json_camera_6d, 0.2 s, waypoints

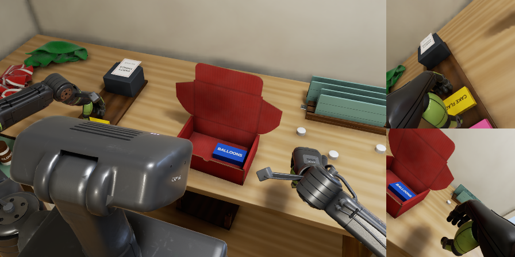R 262 118 827, 8 50 86, 23 -85 47, 35, tips 15 22 124, 21 71 125, 4 72 125, -12 72 121, -28 74 109. L -341 -34 1125, 0 75 66, -31 63 -72, 60, tips 15 -9 124, 21 -84 125, 4 -84 126, -13 -85 122, -27 -86 110. Base. Camera 1618, -2 -71 -71
{"right": {"position": [0.262, 0.118, 0.827], "rotation": [-0.970, -0.157, 0.186, 0.228, -0.851, 0.473], "gripper": 0.035, "thumb": [0.015, 0.022, 0.124], "index": [0.021, 0.071, 0.125], "middle": [0.004, 0.072, 0.125], "ring": [-0.012, 0.072, 0.121], "little": [-0.028, 0.074, 0.109]}, "left": {"position": [-0.341, -0.034, 1.125], "rotation": [0.952, 0.200, -0.231, -0.306, 0.626, -0.717], "gripper": 0.060, "thumb": [0.015, -0.009, 0.124], "index": [0.021, -0.084, 0.125], "middle": [0.004, -0.084, 0.126], "ring": [-0.013, -0.085, 0.122], "little": [-0.027, -0.086, 0.110]}, "base": [0.000, 0.000, 0.000]}

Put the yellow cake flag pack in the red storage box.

{"right": {"position": [0.262, 0.118, 0.827], "rotation": [-0.970, -0.158, 0.185, 0.229, -0.851, 0.472], "gripper": 0.035, "thumb": [0.015, 0.022, 0.125], "index": [0.021, 0.072, 0.125], "middle": [0.004, 0.071, 0.125], "ring": [-0.012, 0.072, 0.121], "little": [-0.028, 0.075, 0.109]}, "left": {"position": [-0.341, -0.023, 1.135], "rotation": [0.952, 0.200, -0.230, -0.305, 0.627, -0.717], "gripper": 0.060, "thumb": [0.015, -0.009, 0.124], "index": [0.021, -0.084, 0.125], "middle": [0.004, -0.085, 0.126], "ring": [-0.013, -0.085, 0.122], "little": [-0.027, -0.085, 0.110]}, "base": [0.000, 0.000, 0.000]}
